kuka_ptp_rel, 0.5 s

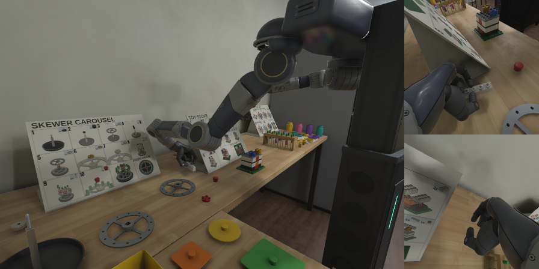R joints 42 92 -102 77 68 -50 46, 638 -230 195, 0 0 -100, 100 0 0, 5, tips 18 32 107, 18 62 108, 7 44 74, -10 40 66, -21 39 60. L joints 34 46 -30 42 58 -106 -82, 465 273 29, -40 -8 -91, -20 98 1, 3, tips 18 -33 106, 21 -59 108, 6 -44 64, -10 -42 57, -21 -41 52. Torso joints 630. Base. Camera -285 678 373, 83 -52 -21, -53 -85 2

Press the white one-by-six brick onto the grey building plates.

R: PTP_REL {A1 -0.10, A2 -0.04, A3 0.03, A4 -0.28, A5 0.17, A6 0.02, A7 -0.25}
R: GRIP(5.6)
L: PTP_REL {A1 16.91, A2 -10.15, A3 1.92, A4 23.85, A5 0.03, A6 -6.68, A7 14.69}
L: GRIP(0.0)
L: SET_thumb({thumb_x -0.2, thumb_y -0.1, thumb_z 0.2})
L: SET_index({index_x -0.4, index_y 0.7, index_z -0.5})
L: SET_middle({middle_x 0.0, middle_y -1.0, middle_z -0.3})
L: SET_ring({ring_x -0.3, ring_y -0.7, ring_z -0.9})
L: SET_little({little_x -0.4, little_y -0.8, little_z -0.9})
